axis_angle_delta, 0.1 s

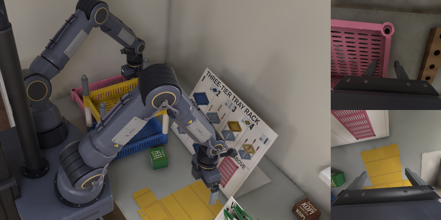R 418 -327 107, 0 0 -100, -15 -99 0, 110. L 540 329 36, -1 0 -100, 100 -5 -1, 49. Base. Camera -212 -965 1238, 43 61 -67, 83 -55 4

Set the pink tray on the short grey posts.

right position: 0.0 0.0 0.0
left position: -0.1 0.0 0.1; rotation: 0.73 -0.68 -0.07 0.3
base: 0.0 0.0 0.0
